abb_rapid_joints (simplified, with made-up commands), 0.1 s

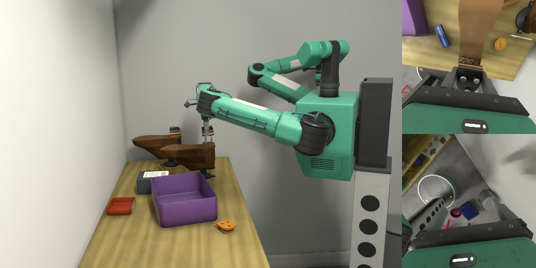R joints 111 6 58 126 56 100 39, 171 -552 1141, 0 0 -100, 0 -100 0, 110. L joints 104 -2 -97 63 -75 90 -87, 641 -112 1014, 0 0 -100, 48 -88 0, 55. Torso joints 567. Base. Camera -156 1554 1469, 43 -87 -24, -90 -44 -4
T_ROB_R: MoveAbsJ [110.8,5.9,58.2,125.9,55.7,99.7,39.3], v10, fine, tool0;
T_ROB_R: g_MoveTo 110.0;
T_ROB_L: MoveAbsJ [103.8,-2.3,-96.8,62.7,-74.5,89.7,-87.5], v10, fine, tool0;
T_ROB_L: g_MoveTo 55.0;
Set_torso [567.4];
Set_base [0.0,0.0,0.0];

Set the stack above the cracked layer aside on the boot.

T_ROB_R: MoveAbsJ [110.7,5.8,58.2,125.9,55.7,99.8,39.4], v10, fine, tool0;
T_ROB_L: MoveAbsJ [103.8,-2.6,-96.7,59.1,-74.5,90.8,-90.7], v150, fine, tool0;
T_ROB_L: g_MoveTo 45.1;
